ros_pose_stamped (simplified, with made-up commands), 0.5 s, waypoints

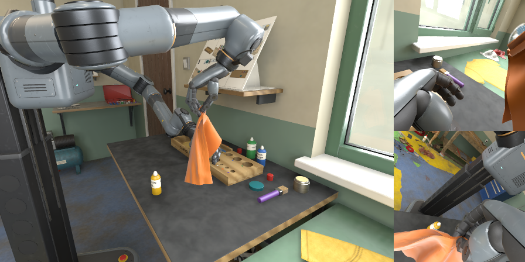R 506 -232 296, 5 17 -98, -96 29 0, 0, tips 15 53 117, 25 61 124, 6 65 124, -14 59 121. L 526 -135 107, -21 -76 -62, -96 26 0, 57, tips 17 -10 124, 27 -83 124, 6 -83 125, -16 -84 121. Camera 375 -814 417, 18 94 -29, 98 -19 -1
right_pose: {position: {x: 0.5062, y: -0.2320, z: 0.2961}, orientation: {x: -0.592, y: 0.801, z: 0.052, w: 0.073}}
right_gripper: {position: 0.0000}
right_thumb: {thumb_x: 0.0149, thumb_y: 0.0529, thumb_z: 0.1172}
right_index: {index_x: 0.0248, index_y: 0.0614, index_z: 0.1244}
right_middle: {middle_x: 0.0056, middle_y: 0.0650, middle_z: 0.1239}
right_ring: {ring_x: -0.0136, ring_y: 0.0587, ring_z: 0.1211}
left_pose: {position: {x: 0.5255, y: -0.1353, z: 0.1074}, orientation: {x: 0.545, y: -0.715, z: 0.266, w: 0.348}}
left_gripper: {position: 0.0571}
left_thumb: {thumb_x: 0.0170, thumb_y: -0.0098, thumb_z: 0.1240}
left_index: {index_x: 0.0269, index_y: -0.0835, index_z: 0.1244}
left_middle: {middle_x: 0.0056, middle_y: -0.0834, middle_z: 0.1247}
left_ring: {ring_x: -0.0159, ring_y: -0.0842, ring_z: 0.1208}

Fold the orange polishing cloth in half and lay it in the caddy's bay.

right_pose: {position: {x: 0.5064, y: -0.2319, z: 0.2960}, orientation: {x: -0.592, y: 0.801, z: 0.052, w: 0.072}}
right_thumb: {thumb_x: 0.0219, thumb_y: 0.0734, thumb_z: 0.1044}
right_index: {index_x: 0.0230, index_y: 0.0405, index_z: 0.1152}
right_middle: {middle_x: 0.0056, middle_y: 0.0550, middle_z: 0.1199}
right_ring: {ring_x: -0.0137, ring_y: 0.0586, ring_z: 0.1211}
left_pose: {position: {x: 0.5257, y: -0.1352, z: 0.1074}, orientation: {x: 0.545, y: -0.715, z: 0.266, w: 0.348}}
left_gripper: {position: 0.0573}
left_thumb: {thumb_x: 0.0171, thumb_y: -0.0097, thumb_z: 0.1240}
left_index: {index_x: 0.0269, index_y: -0.0833, index_z: 0.1242}
left_middle: {middle_x: 0.0056, middle_y: -0.0836, middle_z: 0.1244}
left_ring: {ring_x: -0.0161, ring_y: -0.0840, ring_z: 0.1208}
